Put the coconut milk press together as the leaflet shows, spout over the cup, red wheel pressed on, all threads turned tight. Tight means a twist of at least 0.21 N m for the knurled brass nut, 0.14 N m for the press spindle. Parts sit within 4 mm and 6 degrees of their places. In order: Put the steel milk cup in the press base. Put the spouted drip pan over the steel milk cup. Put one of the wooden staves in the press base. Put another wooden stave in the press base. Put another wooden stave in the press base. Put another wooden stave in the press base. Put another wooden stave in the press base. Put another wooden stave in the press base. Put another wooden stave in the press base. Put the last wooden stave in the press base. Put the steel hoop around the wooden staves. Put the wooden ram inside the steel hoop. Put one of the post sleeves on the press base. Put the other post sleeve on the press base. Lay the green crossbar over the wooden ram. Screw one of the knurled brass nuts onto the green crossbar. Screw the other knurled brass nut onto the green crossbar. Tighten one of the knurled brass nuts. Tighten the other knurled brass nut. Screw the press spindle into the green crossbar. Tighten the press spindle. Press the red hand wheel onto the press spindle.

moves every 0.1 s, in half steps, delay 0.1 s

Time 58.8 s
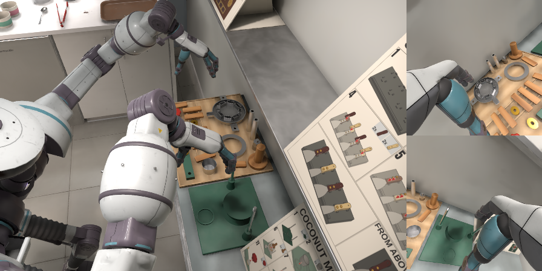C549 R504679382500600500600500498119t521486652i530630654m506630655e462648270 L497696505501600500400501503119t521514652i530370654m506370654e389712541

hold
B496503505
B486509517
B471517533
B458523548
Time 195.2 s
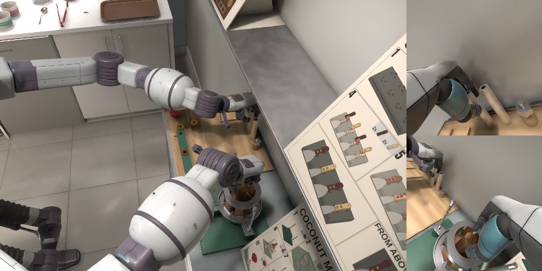C549 R536708384504600503584495554023t521527653i522587655m509554581e441656278 L554729478538590523425545452017t521462653i530424655m506426655e411696508

R469468446500500502500m500500508e467484454 L500478500t500495499i500502499m500501499
R456464423m499501506e451488434 L498458498t501489497i500505498m500502498
R442466403497500503500m500500503e438494421 L493446494500502500500t501486496i500508497m500504498
R433466395m500501502e428494417 L483448486500504502500
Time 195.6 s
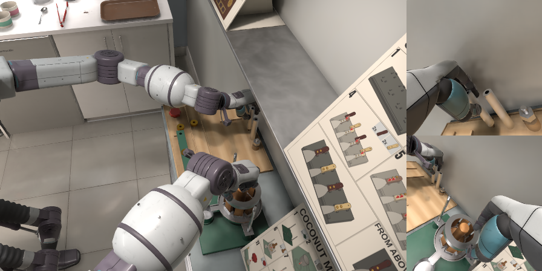C549 R529701373503600503584496554024t521527653i522588655m509554591e434653269 L554724478538590523425544452014t522460653i530425654m505427654e411695509

R430474392497500503500e421500415 L467444472499508504500t501488497i499508498m501505499
R429480394e416504418 L455434453499514504500m501505498
R430486399499500506500 L445424433499520506500
R437488406 L444418418496524507500
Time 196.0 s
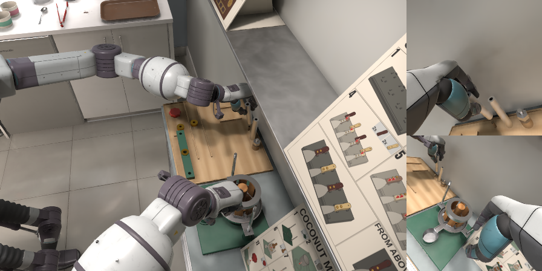C549 R515696351502600501584497554024t521527653i522589655m509555592e419653252 L547712471538590520420543457011t522459653i530427654m506428654e410690513

R450490428 L453414406496528509500e507460504
R466492449 L463418398497528512500e516456491
R485496476 L475426392497530512500e526456477
R496500491 L482432385497530512500e533460464
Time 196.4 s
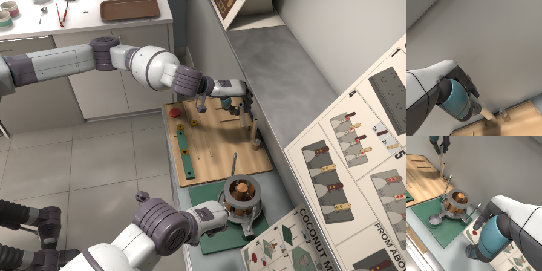C549 R506694337501600501584499554024t521527653i522589655m509555592e405655241 L538695452535593512411537472011t522459653i529427654m506428654e410683515

R502500500498498502500 L487432384496530509500e534460458
L485434382496530509500e535460452
R500500500 L483434384496528509500e536460447
L482438385498526508500e535462444
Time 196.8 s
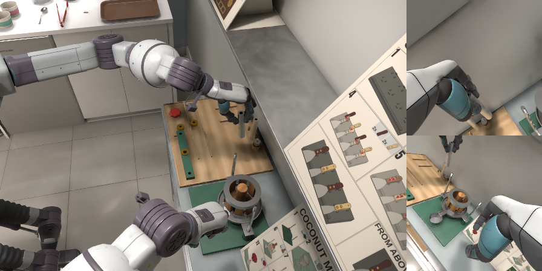C549 R506694337500600500584500555024t521527653i522589655m509555592e405655241 L535682428531595503405531491011t522459653i529427654m506428654e417675507

L482446398499520506500e530468447
L485458419497514503500t500488496e521476460
L488484450497508503500
L495506478
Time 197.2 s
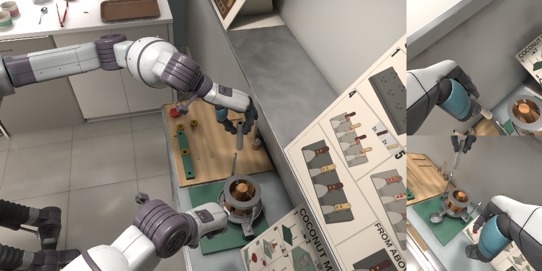C549 R506694337500600500584500555024t521527653i522589655m509555592e405655241 L531672408527596499404527503011t522459653i529427654m506428654e423668496

hold
hold
hold
L498500500
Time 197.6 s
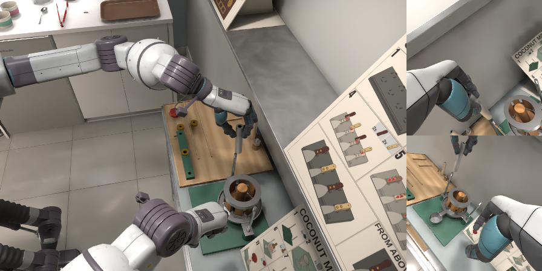C549 R506694337500600500584500555024t521527653i522589655m509555592e405655241 L531674407526596498404526504011t522459653i529427654m506428654e424669495

hold
L500500500503500507500
L500502500503500513500
hold
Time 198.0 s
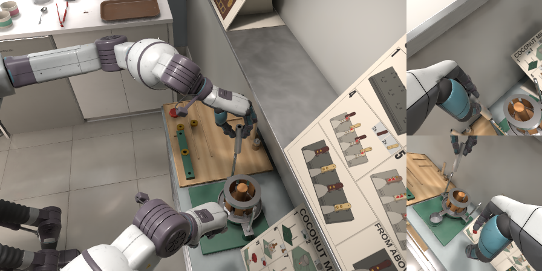C549 R506694337500600500584500555024t521527653i522589655m509555592e405655241 L530674407523597499403523504011t522459653i529427654m506428654e424668494

L500504498
L498506500
L498510500
L500510502
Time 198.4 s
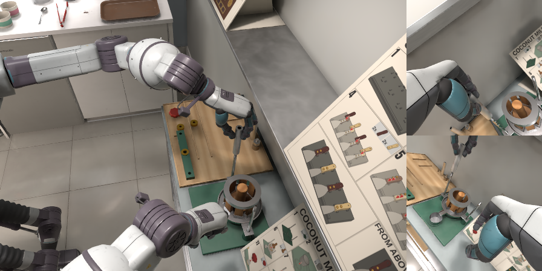C549 R506694337500600500584500555024t521527653i522589655m509555592e405655241 L530675407521598499402521504011t522459653i529427654m506428654e425667493

L500510500t499488497
L500512500
L500512500
L500512500
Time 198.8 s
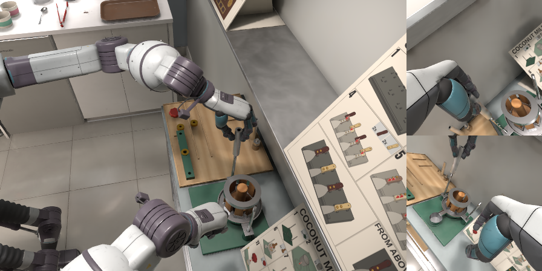C549 R506694337500600500584500555024t521527653i522589655m509555592e405655241 L530677407521598499402521504011t521459653i529427654m506428654e424669493

L500512500
L500512500
L500512500
L500512500
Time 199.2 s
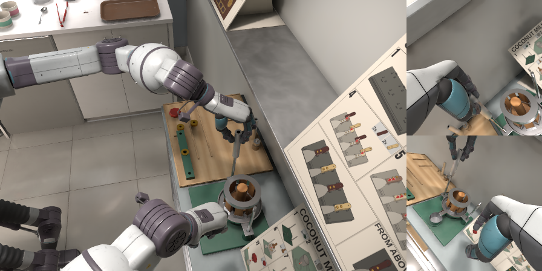C549 R506694337500600500584500555024t521527653i522589655m509555592e405655241 L530680407521598499402521504011t521459653i529427654m506428654e424671493

L500512500
L500510500
L500500500
hold
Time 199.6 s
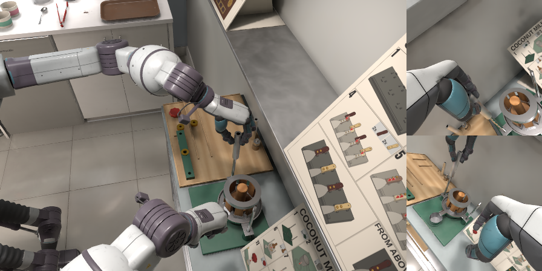C549 R506694337500600500584500555024t521527653i522589655m509555592e405655241 L530681407521598499402521504011t521459653i529427654m506428654e424672494

L502500500
hold
hold
hold
hold
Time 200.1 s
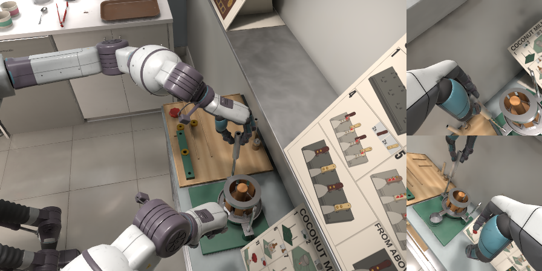C549 R506694337500600500584500555024t521527653i522589655m509555592e405655241 L530681407521598499402521504011t521459653i529427654m506428654e424672493

L500498500
L500494500
L502494500500500502500
L502496502499500504500
L500502502
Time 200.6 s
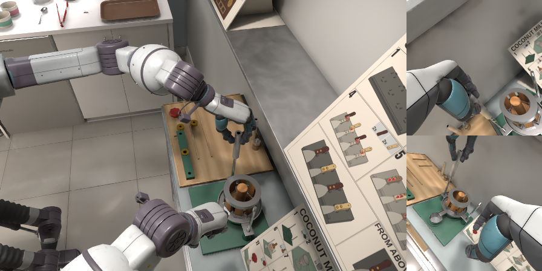C549 R506694337500600500584500555024t521527653i522589655m509555592e405655241 L530681407520598499402520504011t521459653i529427654m506428654e424671493

L500504500
L500508500
L500508500
L500510500
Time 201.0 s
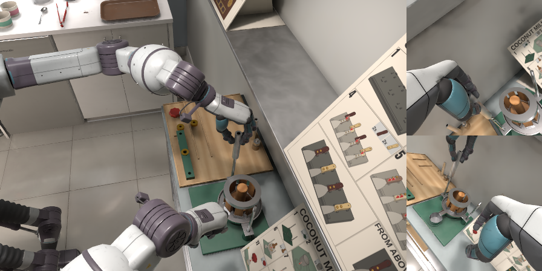C549 R506694337500600500584500555024t521527653i522589655m509555592e405655241 L530681407519598499402519504011t521459653i529427654m506428654e424672493

L500500500
hold
hold
hold
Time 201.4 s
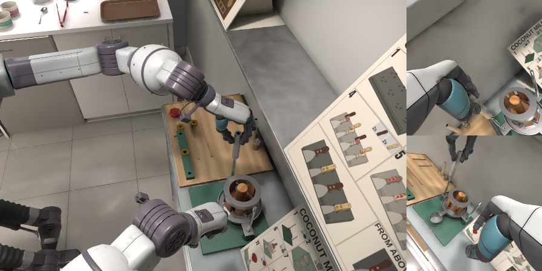C549 R506694337500600500584500555024t521527653i522589655m509555592e405655241 L530681407519598499402519504011t521459653i529427654m506428654e424672493

hold
L500500500
L500500498
L499502496
L499502496
L502502498
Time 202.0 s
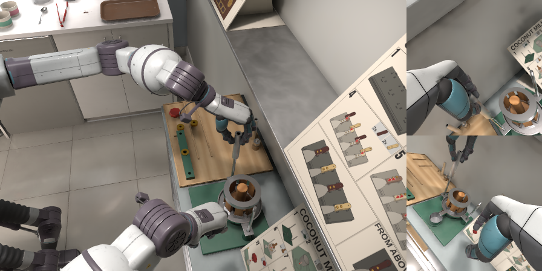C549 R506694337500600500584500555024t521527653i522589655m509555592e405655241 L530681407519598499402519504011t521459653i529427654m506428654e424672493

L504500501
hold
L500498502
L499500504
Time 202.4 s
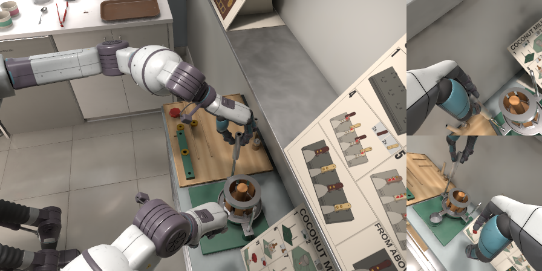C549 R506694337500600500584500555024t521527653i522589655m509555592e405655241 L531682407519598499402519504011t521459653i529427654m506428654e425672493

L497500503
L496500501
L497498497
hold
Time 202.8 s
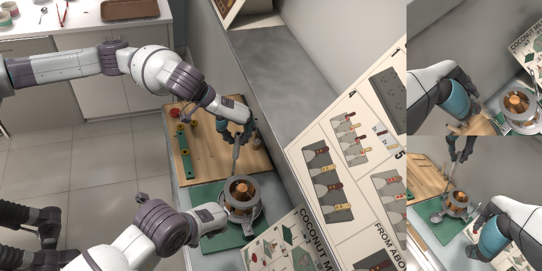C549 R506694337500600500584500555024t521527653i522589655m509555592e405655241 L530682407519598499402519504011t521459653i529427654m506428654e424672493

L501500496
L503500497
L502502498
L502502502
